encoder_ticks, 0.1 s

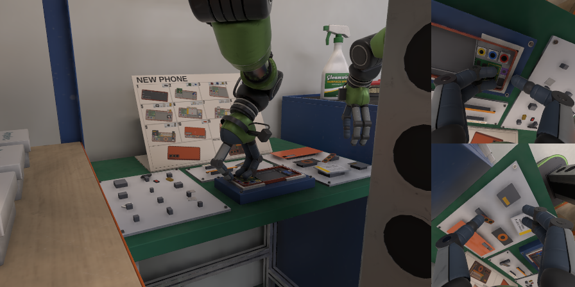R joints 13 -32 109 -17 -40 -153, 298 -292 87, 0 0 -100, -87 50 0, 65, tips 0 -42 146, 12 40 147, -12 40 147. L joints -43 -4 76 -24 -108 -35, 304 77 25, -1 5 -100, -21 98 5, 23, tips 0 21 129, 12 -19 131, -12 -18 131. Torso joints 824. Base. Camera -282 428 271, 87 -44 -23, -46 -89 -2
2193,1685,3291,1851,1595,306,65,0,-42,146,12,40,147,-12,40,147,1560,2006,2916,1773,815,1652,23,0,21,129,12,-19,131,-12,-18,131,824,0,0,2048

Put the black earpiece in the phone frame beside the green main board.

2193,1685,3291,1851,1595,306,65,0,-42,146,12,40,147,-12,40,146,1559,2004,2921,1773,812,1651,22,0,20,130,12,-19,131,-12,-19,131,824,0,0,2048
